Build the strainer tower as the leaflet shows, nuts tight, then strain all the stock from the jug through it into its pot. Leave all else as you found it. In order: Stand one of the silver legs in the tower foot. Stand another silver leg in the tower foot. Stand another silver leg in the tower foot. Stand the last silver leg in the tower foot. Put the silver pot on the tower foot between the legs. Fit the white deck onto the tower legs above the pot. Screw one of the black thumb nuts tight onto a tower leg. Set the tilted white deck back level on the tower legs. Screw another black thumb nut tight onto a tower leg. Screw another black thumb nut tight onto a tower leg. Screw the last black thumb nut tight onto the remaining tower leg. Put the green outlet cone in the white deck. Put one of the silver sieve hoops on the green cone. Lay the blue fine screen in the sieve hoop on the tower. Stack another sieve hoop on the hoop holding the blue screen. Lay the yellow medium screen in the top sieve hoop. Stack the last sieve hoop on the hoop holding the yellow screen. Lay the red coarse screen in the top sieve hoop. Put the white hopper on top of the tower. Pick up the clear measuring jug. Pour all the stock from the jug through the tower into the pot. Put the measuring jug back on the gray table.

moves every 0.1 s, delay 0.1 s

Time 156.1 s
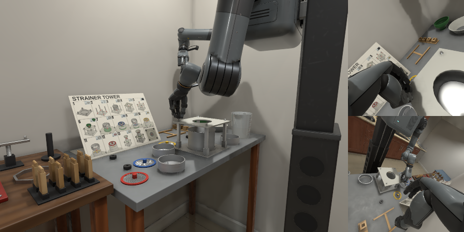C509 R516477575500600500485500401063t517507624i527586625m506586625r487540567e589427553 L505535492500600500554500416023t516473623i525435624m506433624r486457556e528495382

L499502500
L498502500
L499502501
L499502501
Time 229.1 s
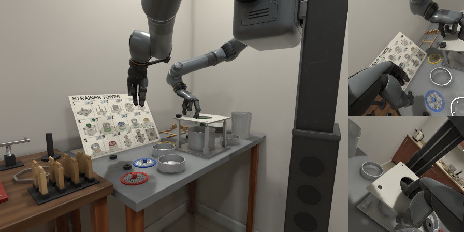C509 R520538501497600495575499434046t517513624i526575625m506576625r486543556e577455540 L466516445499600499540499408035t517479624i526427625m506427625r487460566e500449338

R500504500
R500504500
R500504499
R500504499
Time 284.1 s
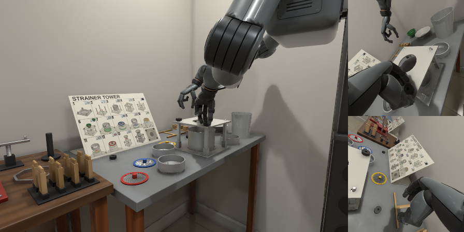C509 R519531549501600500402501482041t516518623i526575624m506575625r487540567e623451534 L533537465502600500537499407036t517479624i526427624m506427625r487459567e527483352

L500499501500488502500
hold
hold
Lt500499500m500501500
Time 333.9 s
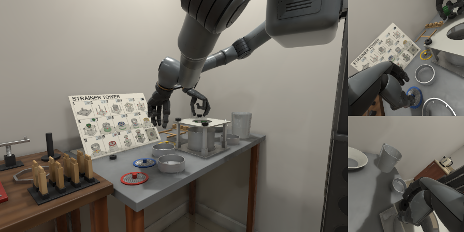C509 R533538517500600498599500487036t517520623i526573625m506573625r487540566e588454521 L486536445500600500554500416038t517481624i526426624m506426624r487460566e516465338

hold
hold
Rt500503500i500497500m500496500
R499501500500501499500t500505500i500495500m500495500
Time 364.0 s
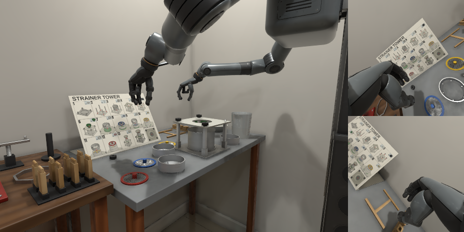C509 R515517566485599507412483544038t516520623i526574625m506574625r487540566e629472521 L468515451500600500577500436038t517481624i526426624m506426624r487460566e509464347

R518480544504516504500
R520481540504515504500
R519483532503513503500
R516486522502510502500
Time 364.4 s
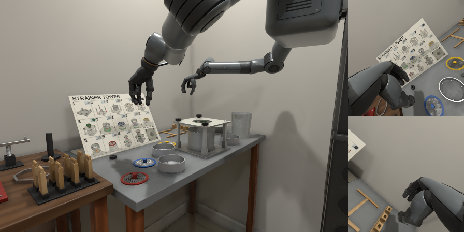C509 R521510583482597514424477561038t516520623i526574625m506574625r487540566e630472522 L468515451500600500577500436038t517481624i526426624m506426624r487460566e509464347

R510491513501506501500
R504497505
hold
hold
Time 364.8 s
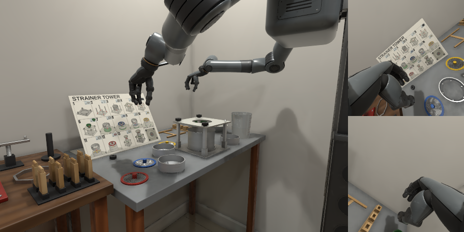C509 R526506590481597517431475568038t516520623i526574625m506574625r487540566e631471522 L468515451500600500577500436038t517481624i526426624m506426624r487460566e509464347

hold
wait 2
R500503500e501502501 L500503500e499501499
R500509500e501508501 L500509500e499507499
R500514500e501515501 L500515500e499514500
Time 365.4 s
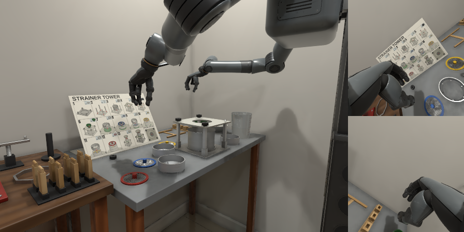C509 R526507590482597517431475568038t516520623i526574625m506574625r487540566e631472522 L468516451500600500577500436038t517481624i526426624m506426624r487460566e508464347

R500519500e501520500 L500519500e500519500
R500524500e500522499 L500524500e501523500
R500527500e499523498 L500527500e502524501
R500524500e500522499 L500524500e501522500
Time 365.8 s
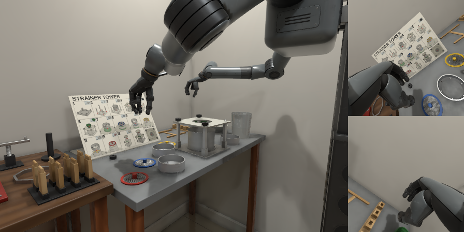C509 R526516590482597517431475568038t516520623i526574625m506574625r487540566e631480522 L468526451500600500577500436038t517481624i526426624m506426624r487460566e508472347

R500520500e500520500 L500520500e500520500
R500520500e500520500 L501520500e500520500
R500519500e500520500 L501519500e500520500
R500520500e501521500 L500520500e500520500
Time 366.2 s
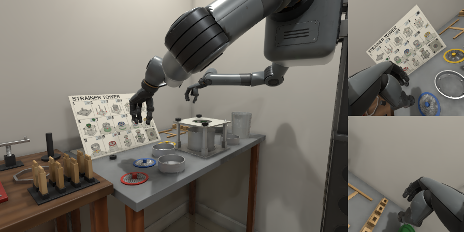C509 R526526590482597517431475568038t516520623i526574625m506574625r487540566e631489522 L468536451500600500577500436038t517481624i526426624m506426624r487460566e509482347

R500520500e501521500 L500520500e500520500
R500521500e501521500 L500521500e500521500
R500520500e501521500 L500520500e500521500
R500521500e500521500 L500521500e500521500
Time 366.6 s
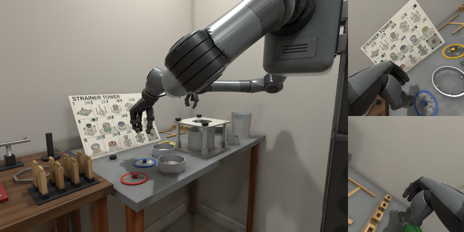C509 R526535590482597517431475568038t516520623i526574625m506574625r487540566e631498522 L468545451500600500577500436038t517481624i526426624m506426624r487460566e509491347

R500519500e500521500 L500520500e500520499
R500521499e501521500 L500521500e500521499
R500521499e501521500 L500521500e500521500
R500521500e500521500 L500521500e501521500
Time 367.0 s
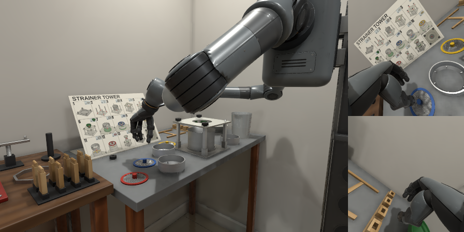C509 R526544590482597517431475568038t516520623i526574625m506574625r487540566e631507522 L468554451500600500577500436038t517481624i526426624m506426624r487460566e509500347

R500518500e500520500 L500518500e500520499
R500512500e501517501 L500512499e499516499
R500505500e501510501 L500506499e499509499
Re501502501 L500501500
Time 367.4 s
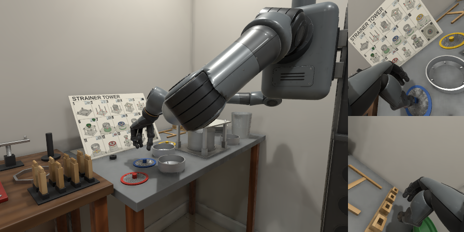C509 R526551590482597517431475568038t516520623i526574625m506574625r487540566e631516522 L468561451500600500577500436038t517481624i526426624m506426624r487460566e508509347

R501500500
hold
hold
L499501500i500499500m500499500
L495500501500496500500t500504500i500496500m500496500
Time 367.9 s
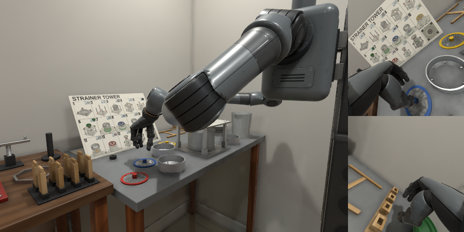C509 R526551590482597517431475568038t516520623i526574625m506574625r487540566e632516522 L468561451500600500577500436038t517481624i526426624m506426624r487460566e508509347

L490500502500492500500
L485501502500488501500m500497500
L482502503500485501500
L479502504500483500500
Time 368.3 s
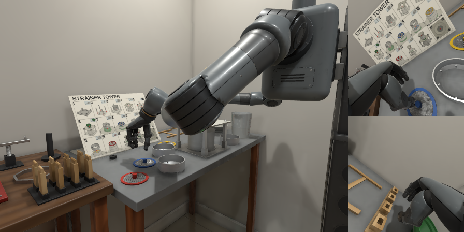C509 R526551590482597517431475568038t516520623i526574625m506574625r487540566e632516522 L463561452500600500585500447046t517484624i526422625m506422624r487460566e508511350

L478502504500483500500
L478502504500482501500
L479502504500482501500
L479502504500482501500
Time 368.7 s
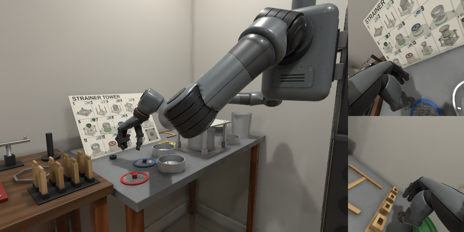C509 R526551590482597517431475568038t516520623i526574625m506574625r487540566e632516522 L453562453500600500596500472046t517484624i526422624m506422624r487460566e507515359

L478501504500482501500
L478500505500482501500
L478500505500482501500
L479499505500483501500e494496527
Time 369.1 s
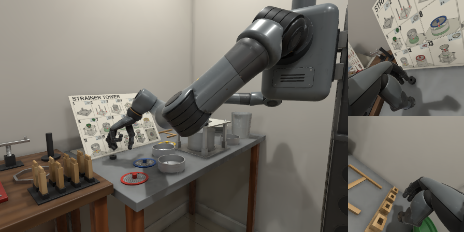C509 R526551590482597518431475568038t516520623i526574625m506574625r487540566e632516522 L444563455500600500600500499046t517484624i526422624m506422624r487460566e506517370

L479499505500483501500e494494527
R500500500 L481498505500484501500
L483498504500486501500
L486497503500489501500
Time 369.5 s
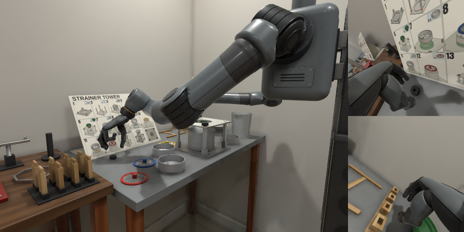C509 R526551590482597517431475568038t516520623i526574625m506574625r487540566e631516522 L435562458500600500597500524046t517484624i526422624m506422624r487460566e504515382

L491498502500492500500
L496499501500496500500
hold
hold
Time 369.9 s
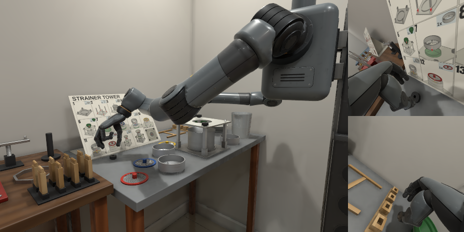C509 R526551590482597517431475568038t516520623i526574625m506574625r487540566e631516522 L432562458500600500594500533046t517484624i526422624m506422624r487460566e503514388

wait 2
L502506499
L505512498500499500500
L504515499
L501516500
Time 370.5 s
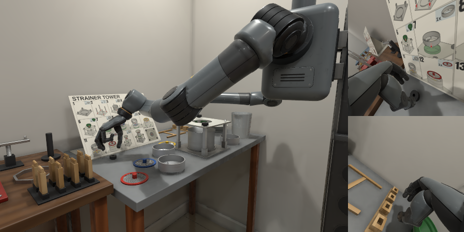C509 R526551590482597517431475568038t516520623i526574625m506574625r487540566e631516522 L433565458500600500594500534046t517484624i526422624m506422624r487460566e504515388

L500515500
L500513500
L500508499
hold
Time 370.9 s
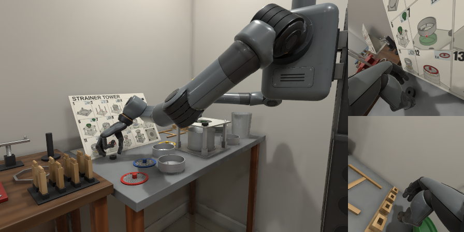C509 R526551590482597517431475568038t516520623i526574625m506574625r487540566e631516522 L433571458500600500594500534046t517484624i526422624m506422624r487460566e505516389

hold
hold
L500501500
L500503500
L500504500
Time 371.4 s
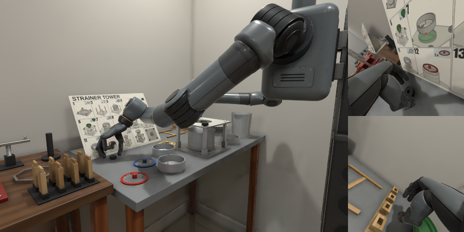C509 R526551590482597517431475568038t516520623i526574625m506574625r487540566e631516522 L433572458500600500594500534046t517484624i526422624m506422624r487460566e505516389

L500505500
L500505500
L500505500
L500505500
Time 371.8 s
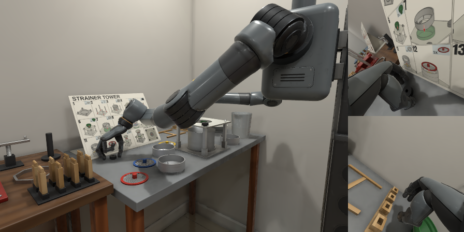C509 R526551590482597517431475568038t516520623i526574625m506574625r487540566e631516522 L433574458500600500594500534046t517484624i526422624m506422624r487460566e506517390

L500500500
hold
hold
hold
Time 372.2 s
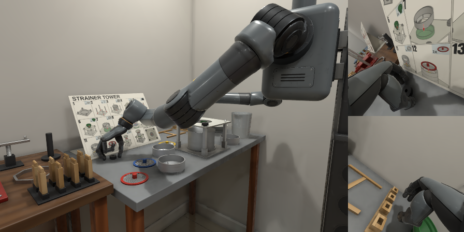C509 R526551590482597517431475568038t516520623i526574625m506574625r487540566e631516522 L433575458500600500594500534046t517485624i526422624m506422624r487460566e506517390

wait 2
L501499500
L501498500t500499500
L500498500
hold
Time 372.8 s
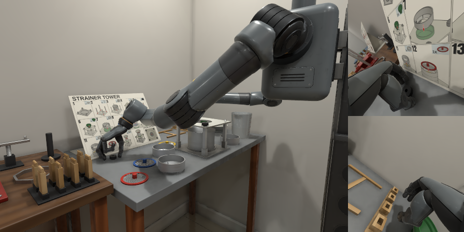C509 R526551590482597517431475568038t516520623i526574625m506574625r487540566e631516522 L433574458500600500594500534046t517485624i526422624m506422624r487460566e506517390

hold
hold
Lt500494500i500505500m500505500
Lt500489500i499511500m500511500
Lt500488500i499512500m500512500
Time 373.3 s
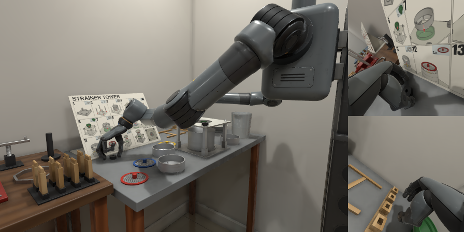C509 R526551590482597517431475568038t516520623i526574625m506574625r487540566e631516522 L433574458500600500594500534040t517481624i526425625m506425624r487460566e506517390

Lt500499500i500501500m500501500
Lt500495498i500502499m500502499r500500499
Lt501491497i500502499m500504498r500500497
L500495500t501487497i499506499m500507498
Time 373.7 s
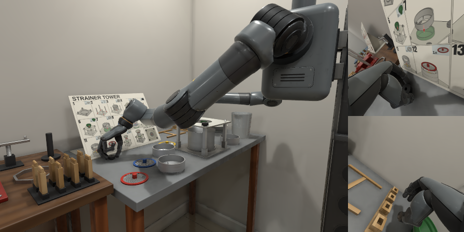C509 R526551590482597517431475568038t516520623i526574625m506574625r487540566e631516522 L433574458500600500594500534026t517474623i525432624m506431624r487460566e506517390

L500485500t500493499i500504500m500505499r500500497
L503475500499502500500i500503500r500500497
L508468500499505500500
L518465501500509500500r500500497
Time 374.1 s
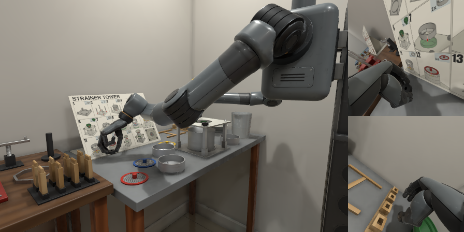C509 R526551590482597517431475568038t516520623i526574625m506574625r487540566e631516522 L434566458500600500595500532023t517472623i525434624m506432624r487460562e505516388

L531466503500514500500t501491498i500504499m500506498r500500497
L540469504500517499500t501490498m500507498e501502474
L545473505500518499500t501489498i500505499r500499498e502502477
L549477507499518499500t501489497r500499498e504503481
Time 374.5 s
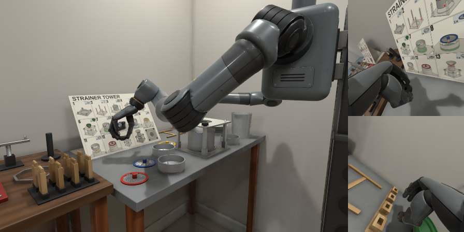C509 R526551590482597517431475568038t516520623i526574625m506574625r487540566e631516522 L447551459499600500599501511022t517472623i525434624m506432624r487460559e505517379

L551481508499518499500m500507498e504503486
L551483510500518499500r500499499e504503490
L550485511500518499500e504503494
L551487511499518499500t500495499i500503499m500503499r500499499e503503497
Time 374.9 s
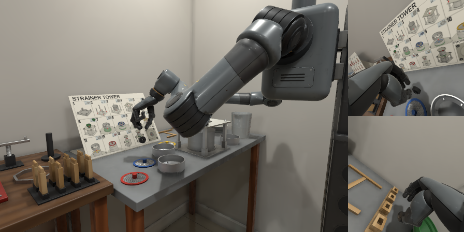C509 R526551590482597517431475568038t516520623i526574625m506574625r487540566e631516522 L469542463499600501599501484008t518463621i525438624m506438623r487458557e507518372

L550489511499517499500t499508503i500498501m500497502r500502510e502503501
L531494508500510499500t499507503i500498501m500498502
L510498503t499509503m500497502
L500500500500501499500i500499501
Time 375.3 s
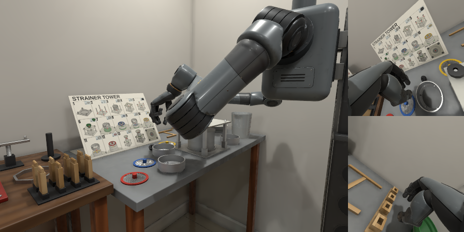C509 R526551590482597517431475568038t516520623i526574625m506574625r487540566e631516522 L486538467499600500594501466014t517467623i525437624m506437624r487460565e508519371

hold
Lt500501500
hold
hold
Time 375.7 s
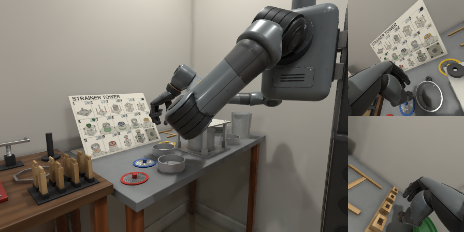C509 R526551590482597517431475568038t516520623i526574625m506574625r487540566e631516522 L486538467500600500594500465018t517470624i525436625m506436625r487460567e508519371

L500500500
hold
Lt500503501i500496501m500502499
Lt500514502i502483502m500512489
Lt500526502i502473502m500518472
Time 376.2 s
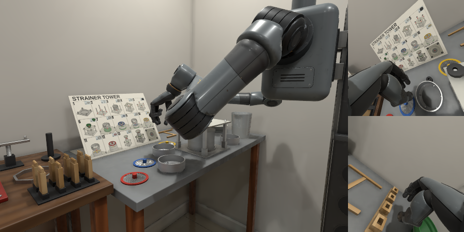C509 R526551590482597517431475568038t516520623i526574625m506574625r487540566e631516522 L486538467500600500594500465020t517472624i525434626m506438624r487460567e508519371

Lt500532499i503465498m500518462
Lt500529496m500506465
Lt500519496i501486497m500501478
Lm500500490
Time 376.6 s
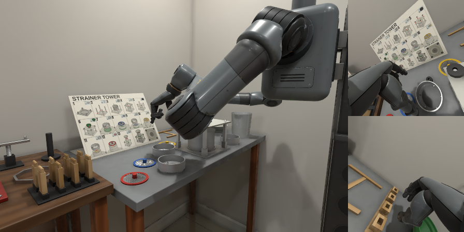C509 R526551590482597517431475568038t516520623i526574625m506574625r487540566e631516522 L486538467500600500594500465063t517506624i529398625m506456581r487460567e508519371

Li500498499m500501496
hold
Lt501499500i500501500
L498501503499502498500t500493502i499505500
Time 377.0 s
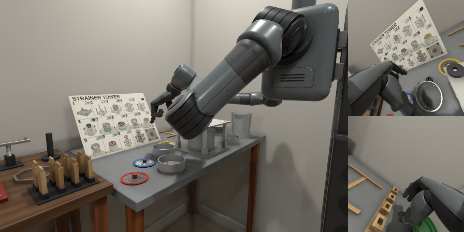C509 R526551590482597517431475568038t516520623i526574625m506574625r487540566e631516522 L486538467500600500594500465068t517512622i529399625m506457575r487460567e508519371

L495502506497505496500t500489502i499510500
L492503510496508493500t500485501i499508499
L490504513496511491500t500487500
L488505514496513489500t500490500i500505499
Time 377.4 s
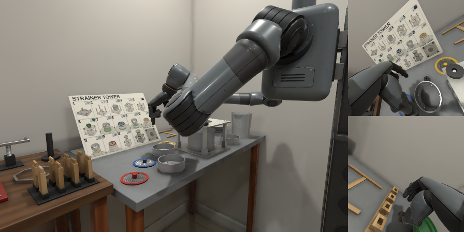C509 R526551590482597517431475568038t516520623i526574625m506574625r487540566e631516522 L484540470507600495590491457050t517499624i527410626m506457575r487460567e506518374

L488505513497513489500t500489500i499510500
L488504513498514489500t500488500i499511500
L488504513499514490500t500490500i499511500
L489504512500514490500t500492500i500505500
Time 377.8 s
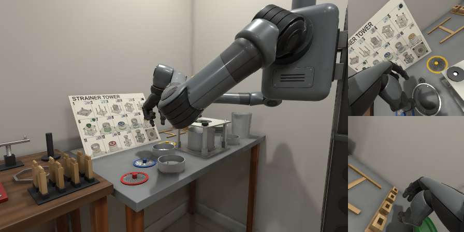C509 R526551590482597518431475568038t516520623i526574625m506574625r487540566e631516522 L479542475521597487576475440031t517486624i527421625m506457575r487460567e503515380

L489505511501515490500i499506500
L490505511502515491500t500501499i500505499
L490505511503515491500t500502500i500502500
L491506511504515491500t500500499i500502500
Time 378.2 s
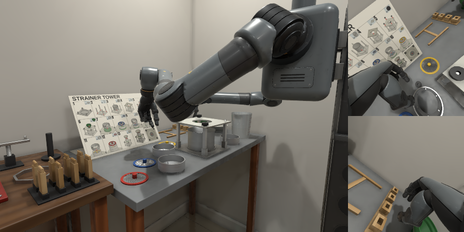C509 R526551590482597517431475568038t516520623i526574625m506574625r487540566e631516522 L475544480531593482556467424023t517482623i526428625m506457575r487460567e501511385

L491506510505515492500t500493499i499506499m500500499r500500499
L491506509505515492500t500497500i500501500m500499500r500499500
L492507509506515493500i500498500r500500501
L492507509507515494500m500500501r500500501
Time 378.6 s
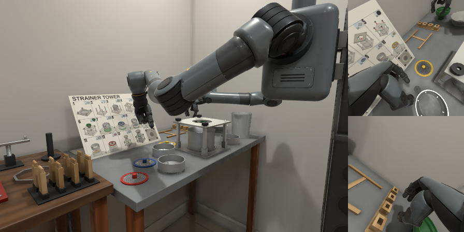C509 R526551590482597518431475568038t516520623i526574625m506574625r487540566e631516522 L471547485539590480532466411019t517478623i526431625m506456574r487460566e499508392

L493508508507515494500
L493508507508515494500
L494508507509515495500
L494508505509515496500
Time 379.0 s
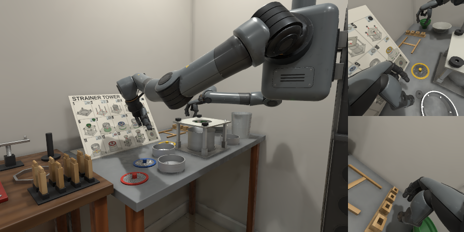C509 R526551590482597517431475568038t516520623i526574625m506574625r487540566e631516522 L468551488542589480508475403021t517480623i526428625m506456575r487460567e499505400

L494509504509514496500
L496509502510513497500
L497508500510512499500
L497506499507510499500
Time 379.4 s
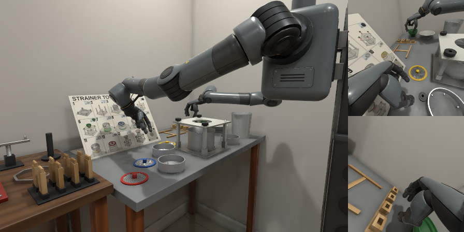C509 R526551590482597517431475568038t516520623i526574625m506574625r487540566e631516522 L467555490543589484486489402021t517480623i526428625m506456575r487460567e500499410

L498504499505507500500
L499502499503503500500
L500501499501501500500
hold
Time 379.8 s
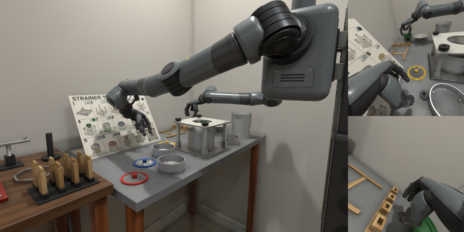C509 R526551590482597517431475568038t516520623i526574625m506574625r487540566e631516522 L466557490542590486478496403021t517480623i526428625m506456575r487460567e501496415

hold
hold
L506504499501503501500
L512509498501507502500
L516513497501510503500
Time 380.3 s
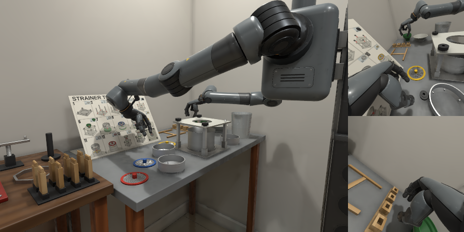C509 R526551590482597517431475568038t516520623i526574625m506574625r487540566e631516522 L467558490541590486476496403021t517480623i526428625m506456575r487460567e501497414

L518515497502511503500
L516516497502511503500
L512516497502511503500
L509516497501508502500
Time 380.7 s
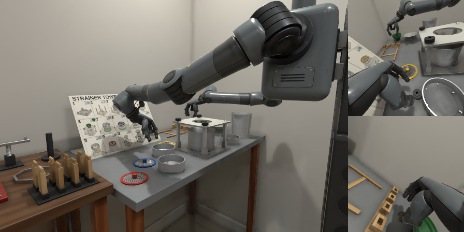C509 R526551590482597517431475568038t516520623i526574625m506574625r487540566e631516522 L474565488533593482459497409021t517480623i526428625m506456575r487460567e503503412

L507516497501504501500
L506516497
L505514496500501500500
L502509497
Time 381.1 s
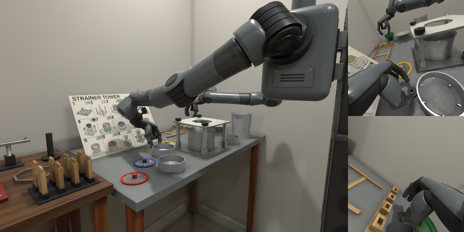C509 R526551590482597517431475568038t516520623i526574625m506574625r487540566e631516522 L477571487531593481454497411021t517480623i526428625m506456575r487460567e505505412

hold
hold
hold
hold
L500502500
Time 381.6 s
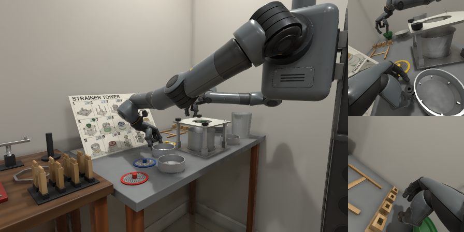C509 R526551590482597517431475568038t516520623i526574625m506574625r487540566e631516522 L478574486530593481453497412021t517480623i526428625m506456575r487460567e505505412

L500504500
L500505500
L501505500
L501505500
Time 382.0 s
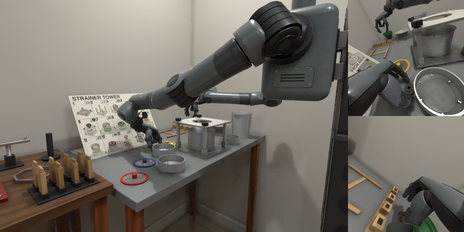C509 R526551590482597517431475568038t516520623i526574625m506574625r487540566e631516522 L478575487530593481453497412022t517480623i526428625m506456575r487460567e506505414

L500500499
hold
L500500500
hold
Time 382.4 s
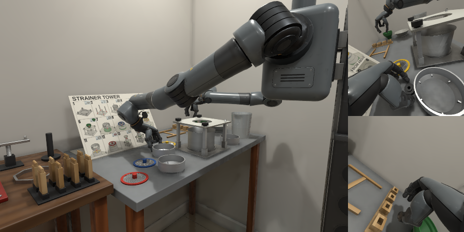C509 R526551590482597517431475568038t516520623i526574625m506574625r487540566e631516522 L477575486530593481453497412022t517480623i526428625m506456575r487460567e506505414

hold
hold
hold
L500499500
hold
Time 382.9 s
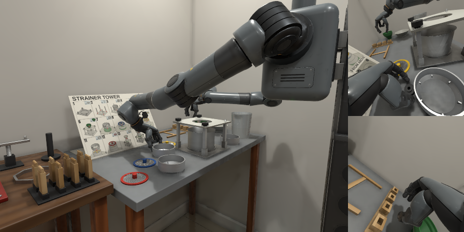C509 R526551590482597517431475568038t516520623i526574625m506574625r487540566e631516522 L478575487530593481453497412022t517480623i526428625m506456575r487460567e506505414

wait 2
Lt500495500i500505500
hold
Lt500495500i500505500
Lt500496500i500505500
